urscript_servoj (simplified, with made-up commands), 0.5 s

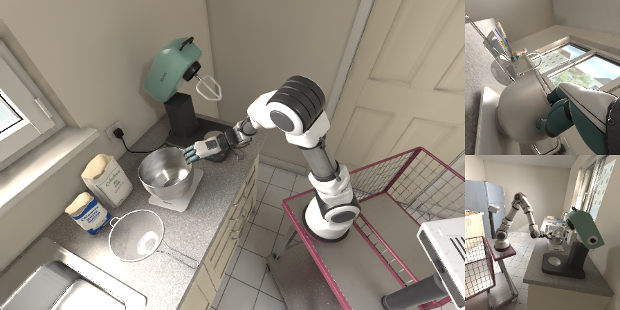R joints 19 24 -48 131 117 77 -172, 691 -462 137, 64 -34 -68, 76 34 55, 2, tips 15 40 123, 21 61 123, 4 54 126, -12 63 121. Camera 715 157 809, -21 -64 -74, -94 35 -4
servoj([0.3260, 0.4131, -0.8339, 2.2873, 2.0398, 1.3448, -3.0027])
rq_move(249)
set_thumb([0.015, 0.040, 0.123])
set_index([0.021, 0.061, 0.123])
set_middle([0.004, 0.054, 0.126])
set_ring([-0.012, 0.063, 0.121])

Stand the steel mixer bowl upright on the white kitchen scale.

servoj([0.3316, 0.4156, -0.8300, 2.2892, 2.0478, 1.3590, -3.0053])
rq_move(191)
set_thumb([0.015, 0.026, 0.124])
set_index([0.021, 0.075, 0.125])
set_middle([0.006, 0.069, 0.126])
set_ring([-0.012, 0.073, 0.121])
